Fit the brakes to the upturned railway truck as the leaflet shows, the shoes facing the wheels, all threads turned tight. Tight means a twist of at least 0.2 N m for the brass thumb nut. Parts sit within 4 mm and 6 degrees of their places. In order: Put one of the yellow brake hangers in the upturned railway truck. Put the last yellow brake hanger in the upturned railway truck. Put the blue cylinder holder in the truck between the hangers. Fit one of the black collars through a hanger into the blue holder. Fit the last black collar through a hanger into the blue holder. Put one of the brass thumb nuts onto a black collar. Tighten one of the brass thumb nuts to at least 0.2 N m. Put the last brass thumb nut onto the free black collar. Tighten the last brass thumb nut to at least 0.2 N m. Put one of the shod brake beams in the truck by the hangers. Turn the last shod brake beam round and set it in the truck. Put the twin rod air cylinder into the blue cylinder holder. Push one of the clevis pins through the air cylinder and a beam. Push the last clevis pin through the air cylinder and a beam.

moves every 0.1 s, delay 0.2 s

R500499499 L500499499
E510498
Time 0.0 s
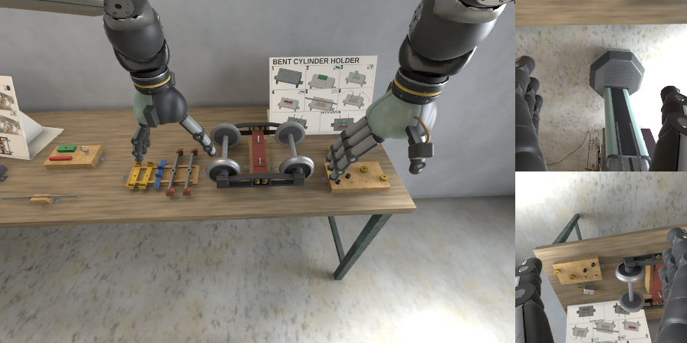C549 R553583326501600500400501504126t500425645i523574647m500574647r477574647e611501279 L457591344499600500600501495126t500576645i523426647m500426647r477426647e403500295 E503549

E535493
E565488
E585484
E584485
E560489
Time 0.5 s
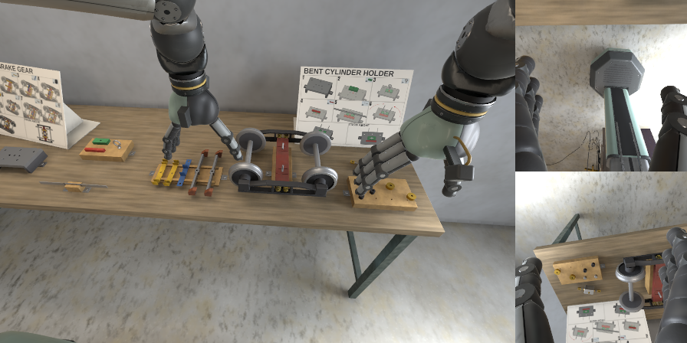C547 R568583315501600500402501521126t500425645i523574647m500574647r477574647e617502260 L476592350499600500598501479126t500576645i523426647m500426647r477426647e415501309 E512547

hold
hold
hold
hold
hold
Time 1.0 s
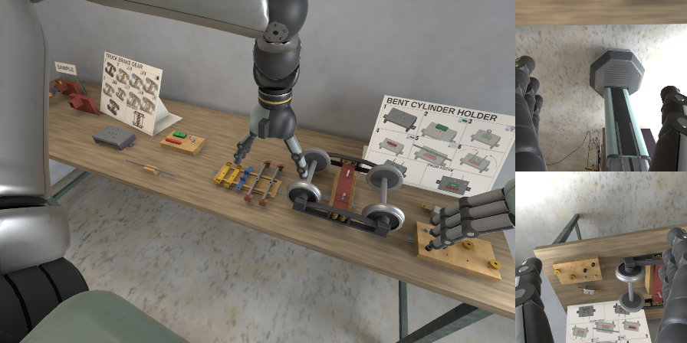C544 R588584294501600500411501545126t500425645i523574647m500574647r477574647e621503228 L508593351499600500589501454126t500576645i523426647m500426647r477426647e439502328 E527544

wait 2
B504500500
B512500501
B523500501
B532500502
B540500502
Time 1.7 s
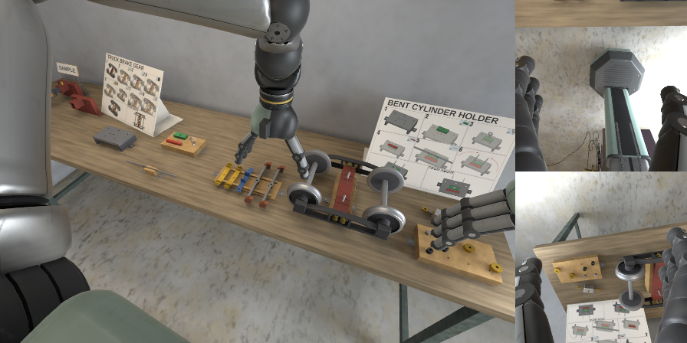C544 R588584295501600500411501545126t500425645i523574647m500574647r477574647e621503229 L508592352499600500589501454126t500576645i523426647m500426647r477426647e439502329 E527544

B546500502
B549500502
B550500503
B548500503
B546500502
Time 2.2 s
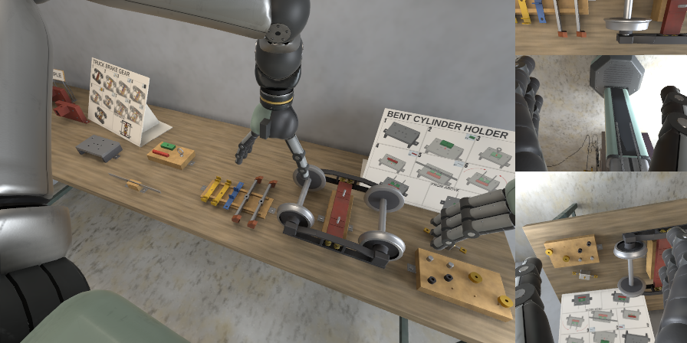C544 R588585294501600499411501545126t500425645i523574647m500574647r477574647e619503226 L508593351499600500589501454126t500576645i523426647m500426647r477426647e438502325 E527544

B540499502
B534499502
B525500501
B515500500
hold
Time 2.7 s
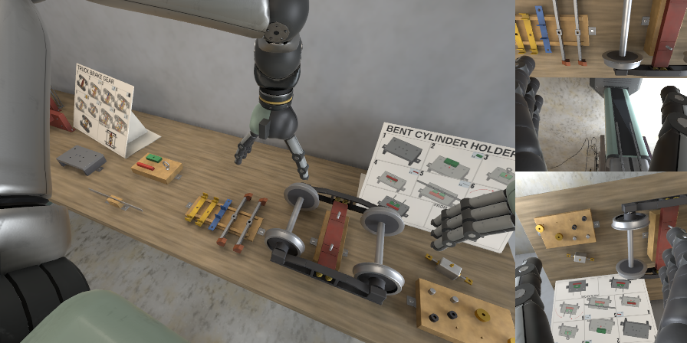C545 R588585294500600499411501545126t500425645i523574647m500574647r477574647e620503226 L507593351499600500589501454126t500576645i523426647m500426647r477426647e437501326 E527544

hold
hold
hold
hold
hold
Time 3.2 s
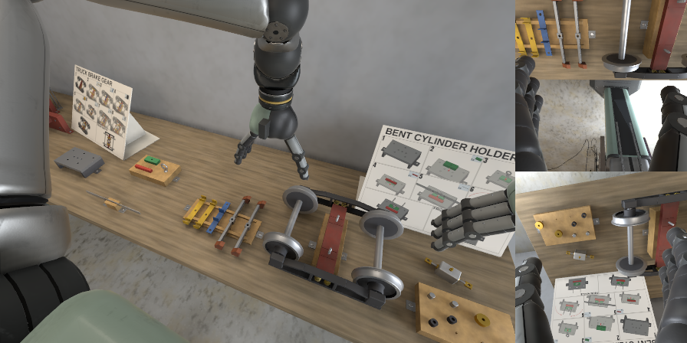C544 R588584294501600500411501545126t500425645i523574647m500574647r477574647e621503229 L508592351499600500589501454126t500576645i523426647m500426647r477426647e439502329 E527544

hold
hold
hold
hold
E495502
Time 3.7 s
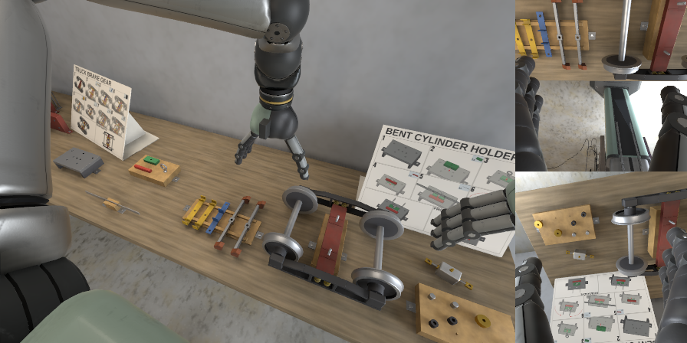C544 R588584294501600500411501545126t500425645i523574647m500574647r477574647e621503228 L508593351499600500589501454126t500576645i523426647m500426647r477426647e439502328 E527544

E476509
E446521
E420531
E410535
E423530
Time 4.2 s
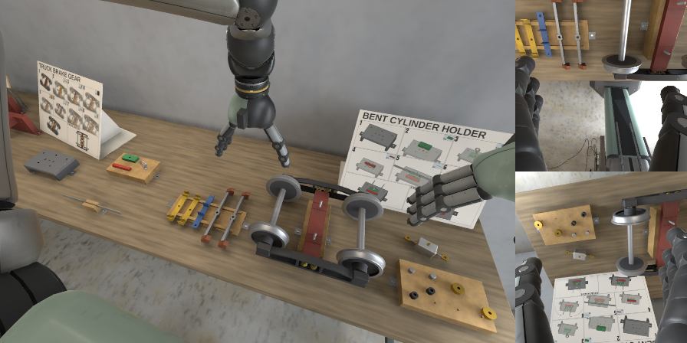C548 R575583310501600500404501528126t500425645i523574647m500574647r477574647e619501251 L486592351499600500596501471126t500576645i523426647m500426647r477426647e422500316 E517548

E452519
hold
hold
hold
hold
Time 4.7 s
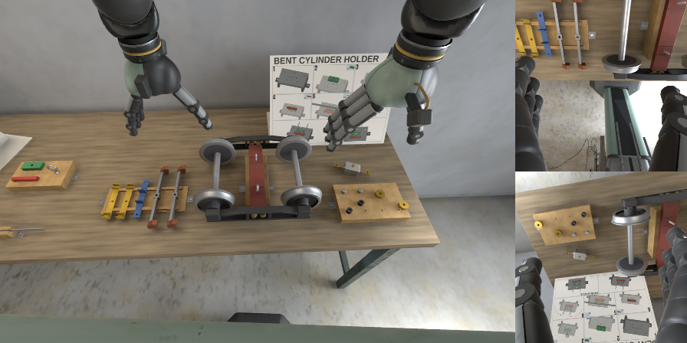C554 R552581328501600500400501502126t500425645i523574647m500574647r477574647e610499283 L454589345499600500600501497126t500576645i523426647m500426647r477426647e402498294 E502554

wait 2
R507503494t500502500i500498500m500498500r500498500e504498494 L493505498500495500500
R516507487t500506500i500494500m500494500r500494500e510497485 L484511498500490500500
R527512479t500509500i500491500m500491500r500491500e518496473 L473519496500483500500
R537516472t500510500i500490500m500490500r500490500e525499465 L463526495500477500500
R543519468t500510499i500490499m500490499r500490499e531507461 L456532495500472500500
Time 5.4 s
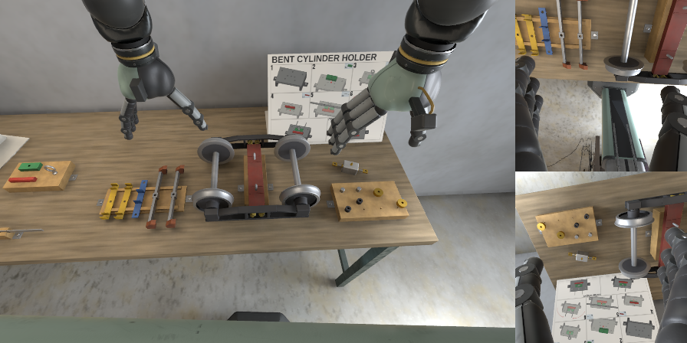C555 R554583326501600500400501502126t500427645i523571647m500571647r477571647e612499280 L451592344499600499600501505126t500576645i523426647m500426647r477426647e399500293 E501554

R547522465500499500500t500508499i500490499m500490499r500490499e530509457 L452535495500469500500
R548522465t500506500i500490500m500490500r500490500e528512454 L451536495501469500500
R548522466t500506500i500490500m500490500r500490500e524513452 L450536495501469500500e467533489
R548522466500500500500t500507500i500489500m500489500r500489500e525522453 L450536494500469501500e470536487
R547520467t500508500i500488500m500488500r500488500e528538456 L452534495500470501500
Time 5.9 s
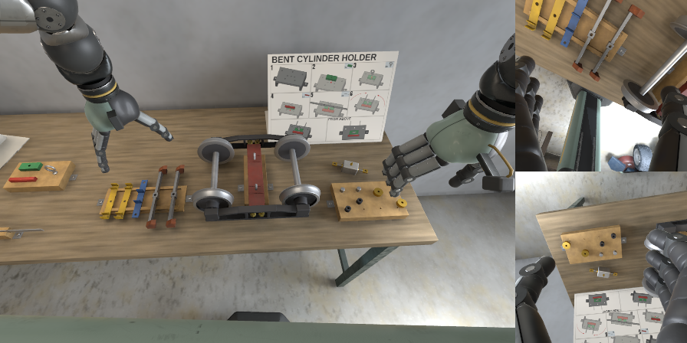C554 R578594310500600500400500501096t500440645i523555646m500555646r477555646e628502257 L427609343500600500584500554126t500576645i523426647m500426647r477426647e382513288 E501554

R541518471t500509500i500488500m500488500r500488500e525543464 L459530495500474501500
R534515476t500509500i500489500m500489500r500489500e512525469 L468523497501479500500e484525489
R531513479500500498500t500510500i500489500m500489500r500489500e500502468 L471521497501481501500e486524490
R531513477t500510499i500488500m500488500r500488500e494491464 L469524496500481501500
R534515474500500499500t500510499i500488500m500488500r500488500e490487462 L467529496500481500500
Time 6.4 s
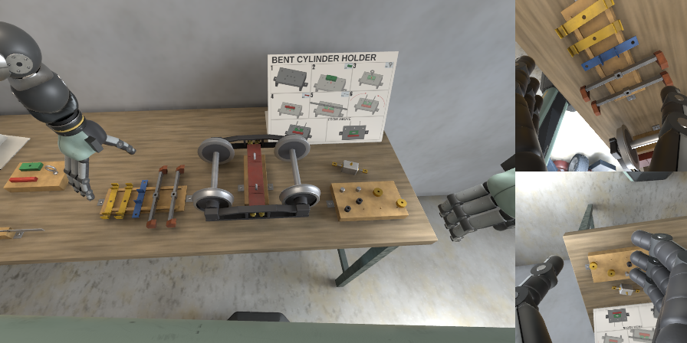C554 R600605294499600500400499500069t500450645i523538647m500538647r477538647e641521234 L404626341500600500547500588126t500576645i523426647m500426647r477426647e369529281 E501554

R538517472t500510500i500495500m500495500r500495500 L468533496500481500500e491526493
R543520469t500510500i500495500m500495500r500495500 L476537497501485501500e493529496
R546525468t500511500 L485541497501490501500e498526502
R542533473500499500500t500512500 L494533499e499520502
R534539482t500506499i500496499m500496499r500496499 L499523499
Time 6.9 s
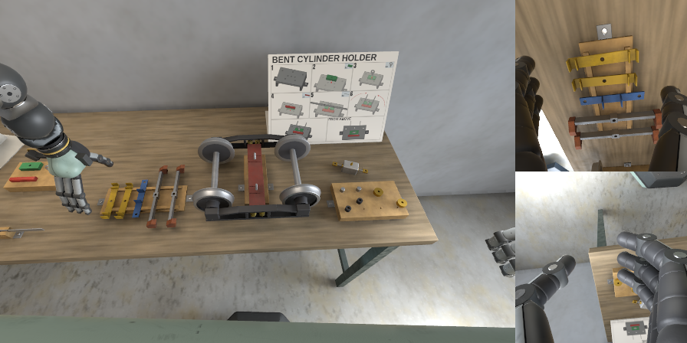C554 R620614281500600500400500500043t500464645i523525647m500525647r477525647e635514214 L389643340500600500515500599126t500576645i523426647m500426647r477426647e365542277 E501554

R507536504500499500500t500501500i500499500m500499500r500499500 L501510500500500500500
R477529526500499501500t500501500i500501500m500501500r500501500 L501502500
R458520539500499501500t500505499i500499500m500499500r500499500
R453513541t500514496i500494498m500494498r500494498
R451510540500499500500t500501500i500501500m500501500r500501500
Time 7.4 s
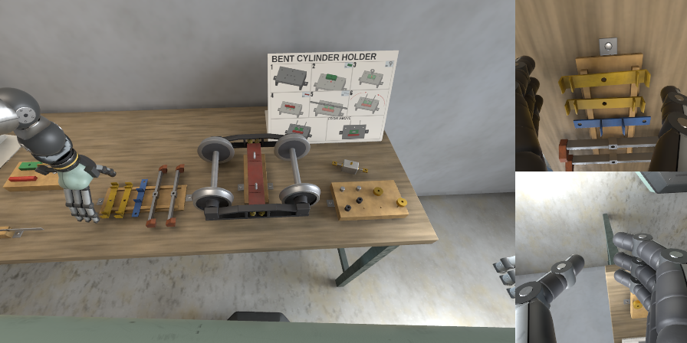C554 R628631279498600500400498498031t500473645i523521646m500521646r477521646e638520217 L387653340500600500511500599126t500576645i523426647m500426647r477426647e365547279 E501554

R453509538500499501500t500499501 L499499498
R469505525
R485503511t500498501
R494501504e500510509
R495500503e500506508 Le501500501
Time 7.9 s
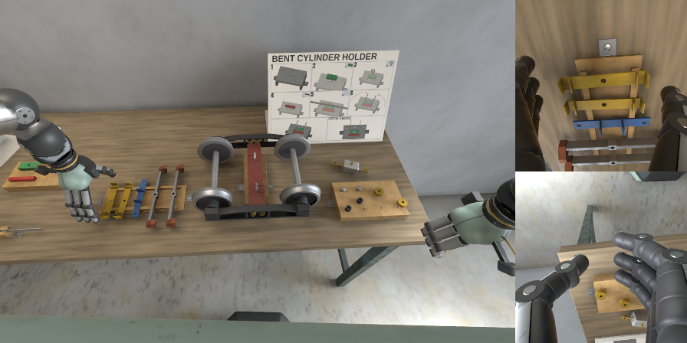C555 R605637298497600500400497496027t500477644i523522646m500522646r477522646e646550239 L387654339500600500511500599126t500576645i523426647m500426647r477426647e365547278 E501554

R495500504
R495501504
R495500503e500505508
R496500503e500500509
R496499504e500499509
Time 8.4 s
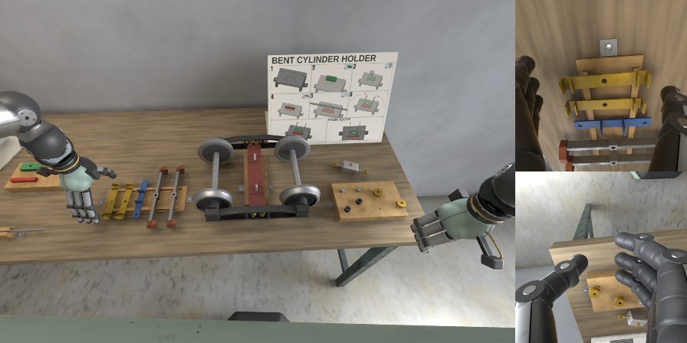C554 R602639301497600500400497496028t500476645i523522646m500522646r477522646e646556244 L387655339500600500511500599126t500576645i523426647m500426647r477426647e365549278 E501554

R495500503
R495501503
R495501503
R495500503
R495500503
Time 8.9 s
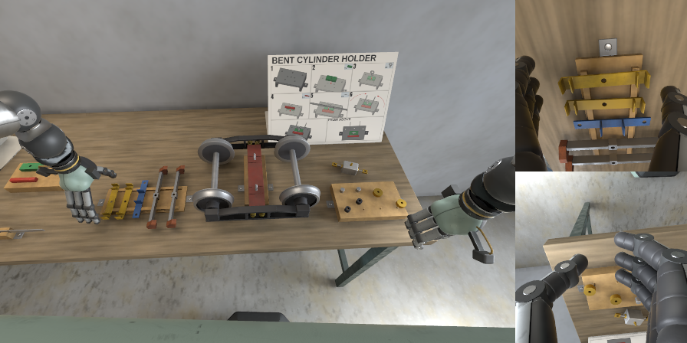C554 R600640304497600500400497496028t500476645i523522646m500522646r477522646e645556248 L387655339500600500511500599126t500576645i523426647m500426647r477426647e365548278 E501554

R496500503
R496500503
R495501503
R495501503e499496510
R495500503e499494509
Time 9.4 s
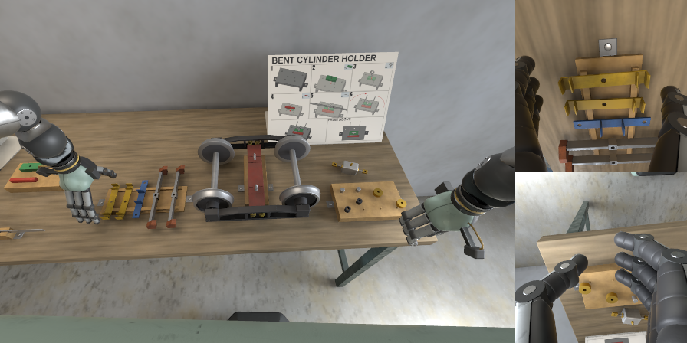C554 R597640306497600500400497496028t500476645i523522646m500522646r477522646e645557251 L387655339500600500511500599126t500576645i523426647m500426647r477426647e365548278 E501554

R485501512500500501500e495499522
R468506526e487501545
R456509539500499501500e478495562
R453509542e471486566
R457510538e468488557
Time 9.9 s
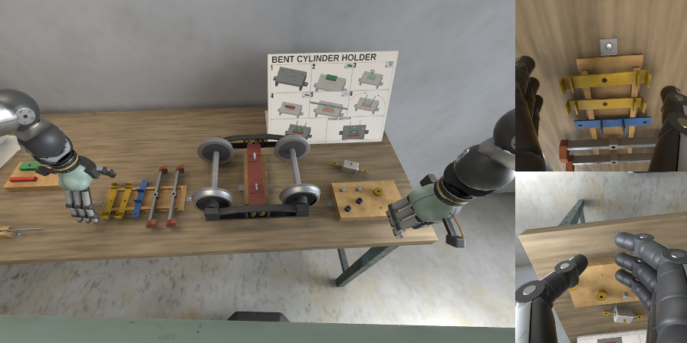C554 R589641313496600500400496496028t500476645i523522646m500522646r477522646e641555263 L387654340500600500511500599126t500576645i523426647m500426647r477426647e364548278 E501554

R463513532e469497547
R474516521e476505531
R489518508501499501500e489509514 Le501503502
R499514500 Le501496503
hold
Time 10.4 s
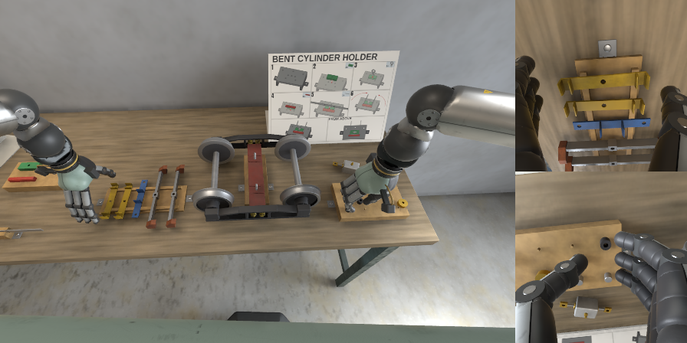C555 R568648331496600499400496495028t500476645i523522646m500522646r477522646e627551290 L387654339500600500511500599126t500576645i523426647m500426647r477426647e365548277 E501554

R501501499
hold
hold
hold
hold
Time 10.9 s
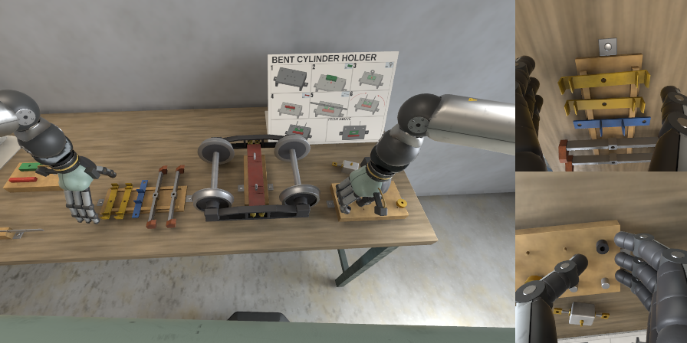C554 R567652332495600500400495495028t500476645i523522646m500522646r477522646e626554291 L387654339500600500511500599126t500576645i523426647m500426647r477426647e365548277 E501554

R501498498 L501498498
hold
R501499498
hold
L501499499
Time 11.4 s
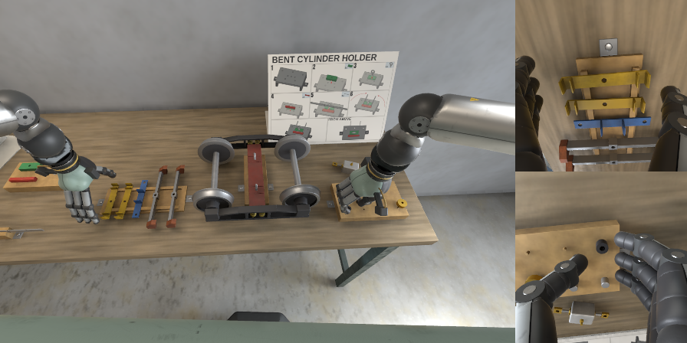C554 R567652332495600500400495495028t500476645i523522646m500522646r477522646e626554291 L387654339500600500511500599126t500576645i523426647m500426647r477426647e365548277 E501554

L501500499
L500507501
L499514502501500500500t500498500i500502500m500502500r500502500
L499516502t500495500i500505500m500505500r500505500
L500514500t500492500i500508500m500508500r500508500
L500508499t500490500i500510500m500510500r500510500
Lt500490500i500510500m500510500r500510500
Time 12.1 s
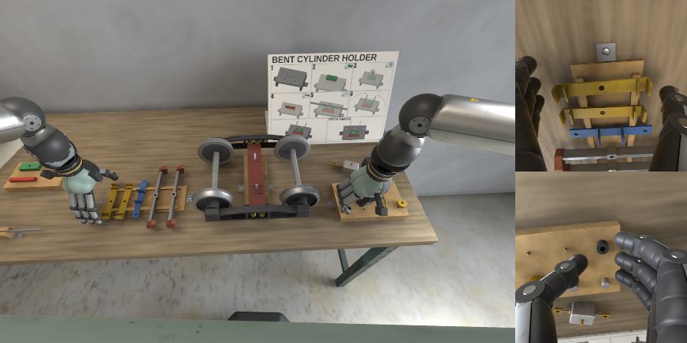C554 R567652332495600500400495495028t500476645i523522646m500522646r477522646e626554291 L387659340500600500511500599126t500573645i523429647m500429647r477429647e365550279 E501554

L501499499t500492500i500510500m500510500r500510500
Lt500503500i500504500m500504500r500499500
Lt500503500i500499500m500499500r500501500
Lt500489503i500504501m500504501r500508502
Lt500472503i500513501m500513501r500517502
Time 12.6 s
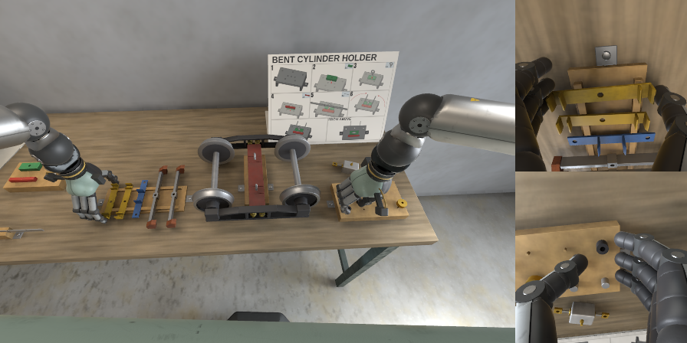C554 R567652332495600500400495494028t500476645i523522646m500522646r477522646e626554291 L387662340500600500511500599105t500566645i523443647m500443647r477437646e366551280 E501554

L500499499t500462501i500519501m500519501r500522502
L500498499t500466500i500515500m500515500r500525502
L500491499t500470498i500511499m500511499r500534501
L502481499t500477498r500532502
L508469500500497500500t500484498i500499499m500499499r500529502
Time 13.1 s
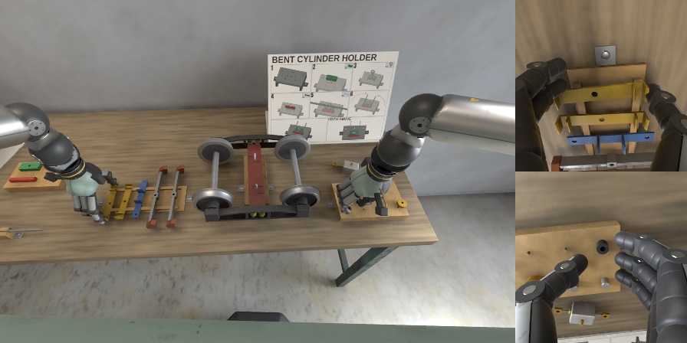C554 R567652332495600500400495495028t500476645i523522646m500522646r477522646e626554290 L387662340500600501511499599079t500555647i523458648m500458648r477431645e366551279 E501554

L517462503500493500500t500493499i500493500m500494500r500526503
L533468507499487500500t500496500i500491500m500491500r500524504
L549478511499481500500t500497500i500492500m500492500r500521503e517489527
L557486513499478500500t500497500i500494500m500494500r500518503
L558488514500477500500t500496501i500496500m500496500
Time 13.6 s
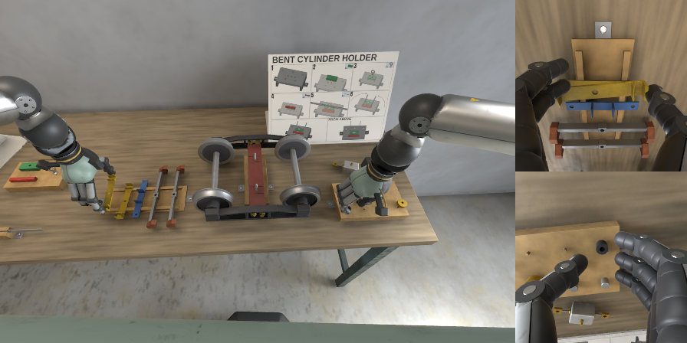C554 R568652332495600500400495495028t500476645i523522646m500522646r477522646e626554291 L394647342500600501500499600083t500558645i523457647m500458647r477433644e366546280 E501554

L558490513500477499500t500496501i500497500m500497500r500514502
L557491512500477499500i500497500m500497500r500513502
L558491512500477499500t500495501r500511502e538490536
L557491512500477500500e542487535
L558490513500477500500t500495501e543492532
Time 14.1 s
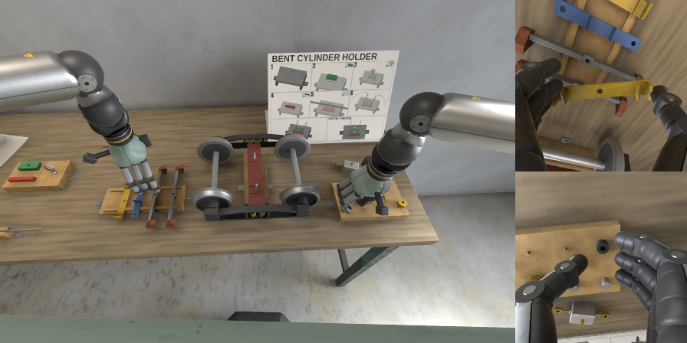C555 R567651332495600500400495495028t500476645i523522646m500522646r477522646e626553290 L425640349500600500459500591095t500563644i523451647m500451647r477437645e379543297 E501554

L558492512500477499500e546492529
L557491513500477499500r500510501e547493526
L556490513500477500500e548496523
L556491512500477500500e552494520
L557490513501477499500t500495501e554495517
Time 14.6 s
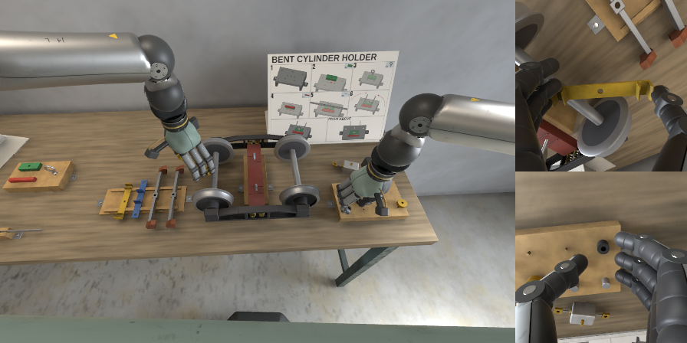C555 R567652332495600500400495495028t500476645i523522646m500522646r477522646e626554290 L456637356500600500424500565097t500564644i523450647m500450647r477438645e402538313 E501554

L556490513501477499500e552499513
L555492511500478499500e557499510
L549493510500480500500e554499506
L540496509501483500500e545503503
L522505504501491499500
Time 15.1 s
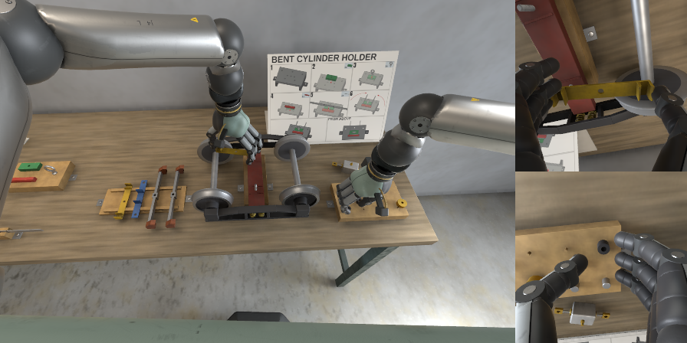C555 R567652331495600500400495495028t500476645i523522646m500522646r477522646e625554290 L487633364500600500404500528097t500565644i523450647m500450647r477438645e430536321 E501554

L505511501
L498509499
L497503499500500500500
hold
hold
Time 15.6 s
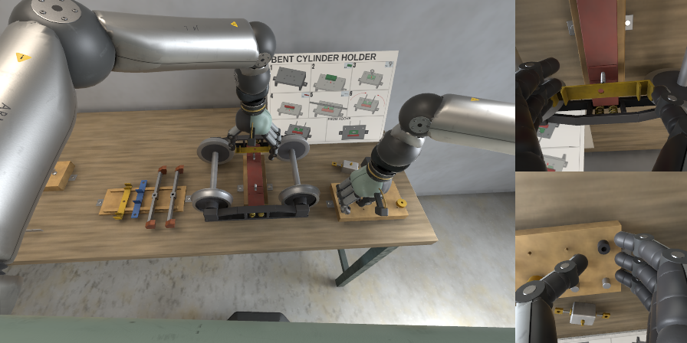C555 R567652331495600500400495495028t500476645i523522646m500522646r477522646e625554290 L498635366500600500401500512097t500565644i523450647m500450647r477438645e442538322 E501554

hold
L498501498500501498500
L497503497499502497500
L496504497499502496500
L498504498499502497500
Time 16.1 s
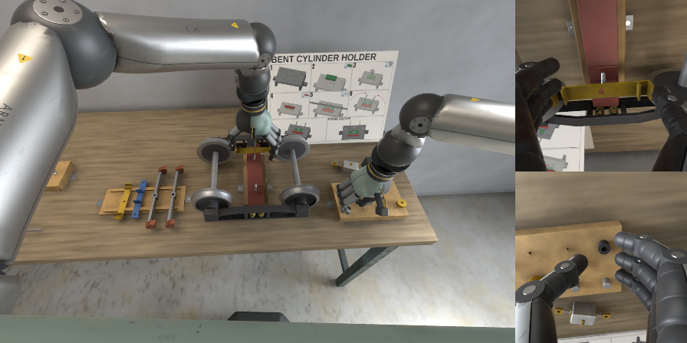C555 R567652331495600500400495495028t500476645i523522646m500522646r477522646e625554290 L498636366501600500401501513097t500565644i523450647m500450647r477438645e441539323 E501554

L498505498
L500505498
L499498498
L499496499
hold
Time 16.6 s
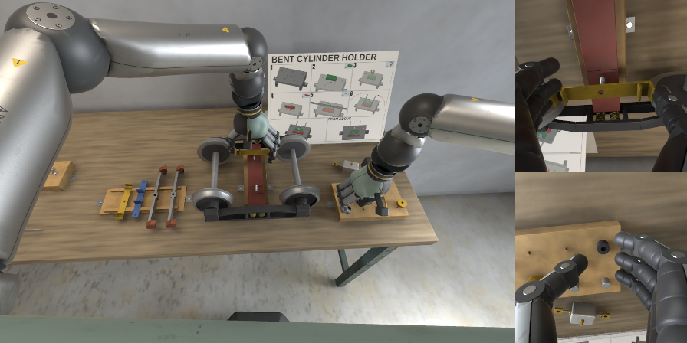C555 R567652331495600500400495494028t500476645i523522646m500522646r477522646e626554290 L497638366505600498401505515097t500565644i523450647m500450647r477438645e439541323 E501554

hold
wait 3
L499498498
L499498498501499501500
L499499496505498502500
L499501495508498502500
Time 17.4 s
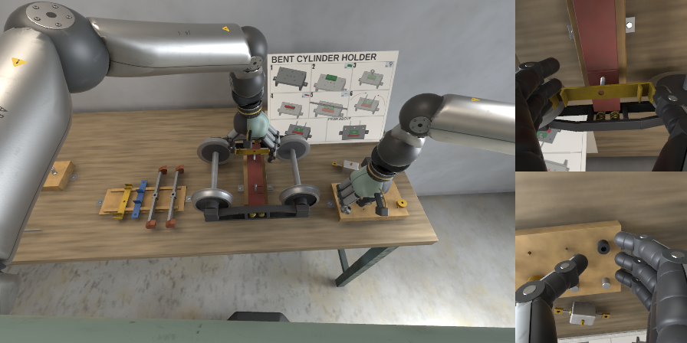C555 R567652331495600500400495494028t500476645i523522646m500522646r477522646e625554290 L497637366505600498401505515097t500565644i523450647m500450647r477438645e439540323 E501554

L498502496
L499504498
L499505499
L499505499
L499505499
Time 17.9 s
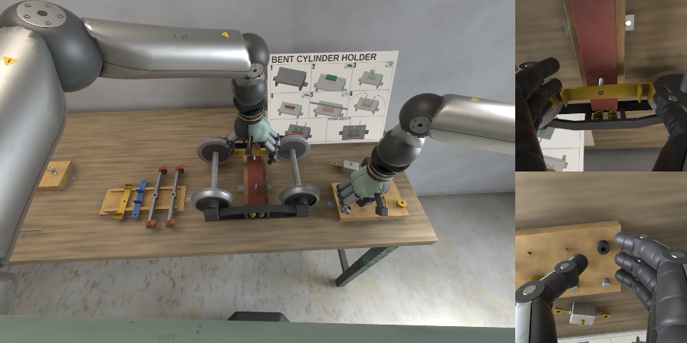C555 R567652332495600500400495495028t500476645i523522646m500522646r477522646e625554290 L497638365502600506401502513097t500565644i523450647m500450647r477438645e437540323 E501554

L498505498
L498504498
L498504499
L499505499
L499505499
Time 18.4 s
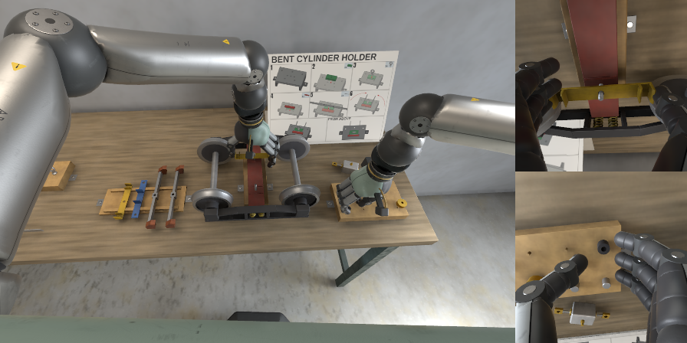C555 R567652331495600500400495495028t500476645i523522646m500522646r477522646e625554290 L497642365502600506401502513097t500565644i523450647m500450647r477438645e437542323 E501554

L499505499
L499505499
L499503498
L499501498
hold
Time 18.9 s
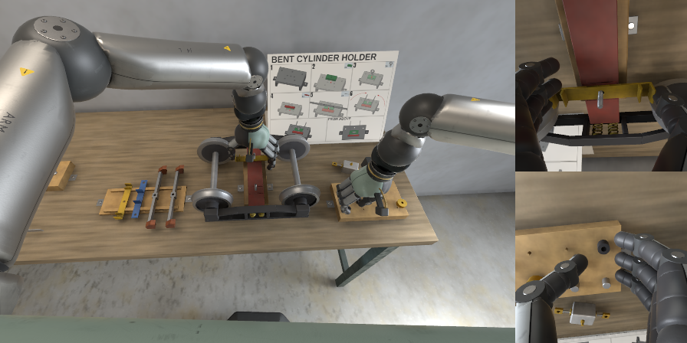C555 R567652331495600500400495495028t500476645i523522646m500522646r477522646e625554290 L497645365502600506401502513097t500565644i523450647m500450647r477438645e438544323 E501554

L499499499
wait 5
Lr500508502
Lt500497501r500504501
Lt500501500r500501500
Li500499500m500499500r500499500
Lt500501500
Lt500501500i500498500m500498500r500499500
Lt500502500i500497500m500497500r500499500
Lt500504500i500493500m500493500r500496500
Lt500505501i500487500m500487500r500494501
Lt500506500i500486499m500486499r500493501
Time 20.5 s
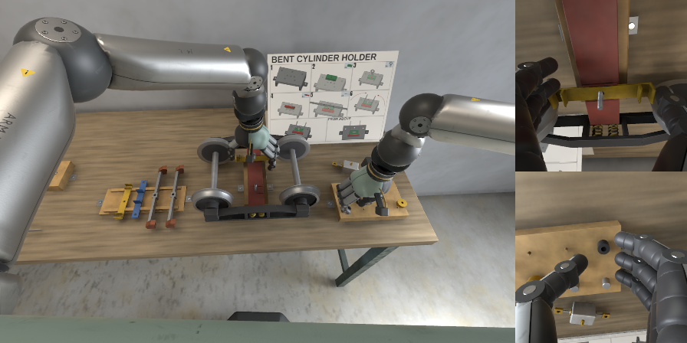C555 R567652331495600500400495495028t500476645i523522646m500522646r477522646e625554290 L497645365502600506401502513103t500568644i523447647m500447647r477436645e438544323 E501554

Lt500504500i500487499m500487499r500494501
Lt500501501r500498501
Lr500501501
hold
Lt500499500
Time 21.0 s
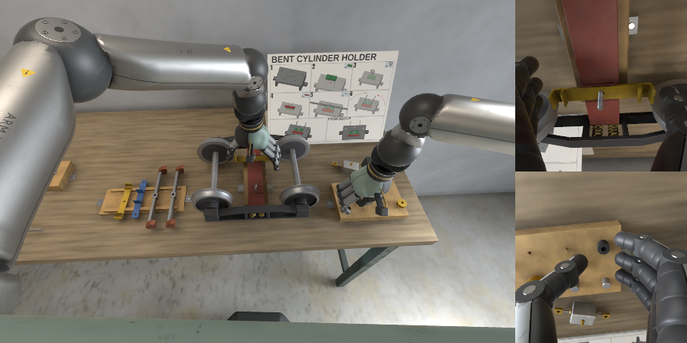C555 R567652331495600500400495495028t500476645i523522646m500522646r477522646e625554290 L497645365502600506401502513126t500574644i523429646m500429646r477427646e438544323 E501554

L499493499r500501500
L499484498
L495473497500502500500t500503500i500498500m500498500r500498500
L489463496500504500500
L475466493500511500500t500502500
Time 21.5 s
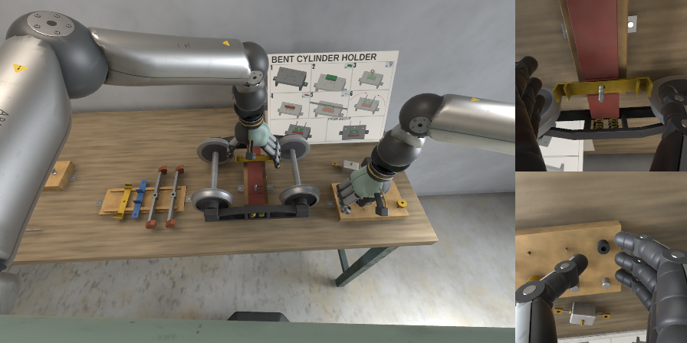C555 R567652331495600500400495495028t500476645i523522646m500522646r477522646e625554290 L497641365503600506401502514126t500573645i523428646m500429646r477429647e437543323 E501554

L456480488499519501500
L444493486499524501500e453486488
L440498485499526501500e452488485
L441499484499526501500e455492483
L442499484499526501500e456493480
